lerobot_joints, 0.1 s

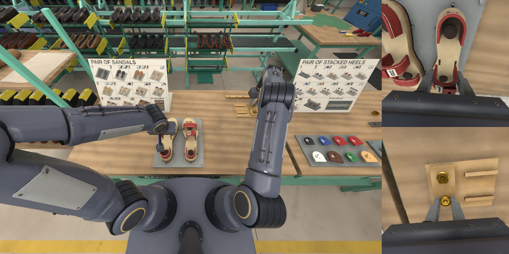R joints 2 58 -40 47 15 74 -26, 618 -399 29, 0 0 -100, 0 100 0, 23. L joints -37 10 -10 130 -40 40 56, 362 119 96, 31 0 -95, -1 100 0, 48. Torso joints 506. Base. Head 0 56. Camera 44 0 627, 56 0 -83, 0 -100 0
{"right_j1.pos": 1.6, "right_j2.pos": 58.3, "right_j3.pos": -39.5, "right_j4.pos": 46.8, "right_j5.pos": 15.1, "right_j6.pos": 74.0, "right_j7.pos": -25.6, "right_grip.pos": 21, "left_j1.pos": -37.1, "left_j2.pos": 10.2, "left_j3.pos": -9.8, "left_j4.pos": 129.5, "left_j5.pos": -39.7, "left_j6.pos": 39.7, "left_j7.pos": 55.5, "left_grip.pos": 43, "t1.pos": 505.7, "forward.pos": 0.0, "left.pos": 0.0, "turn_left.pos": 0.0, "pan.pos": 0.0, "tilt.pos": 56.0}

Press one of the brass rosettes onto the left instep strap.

{"right_j1.pos": 1.4, "right_j2.pos": 57.7, "right_j3.pos": -39.6, "right_j4.pos": 46.3, "right_j5.pos": 14.8, "right_j6.pos": 75.1, "right_j7.pos": -25.4, "right_grip.pos": 0, "left_j1.pos": -36.5, "left_j2.pos": 10.9, "left_j3.pos": -10.6, "left_j4.pos": 130.7, "left_j5.pos": -41.1, "left_j6.pos": 37.5, "left_j7.pos": 56.4, "left_grip.pos": 35, "t1.pos": 505.7, "forward.pos": 0.0, "left.pos": 0.1, "turn_left.pos": 0.0, "pan.pos": 0.0, "tilt.pos": 56.0}
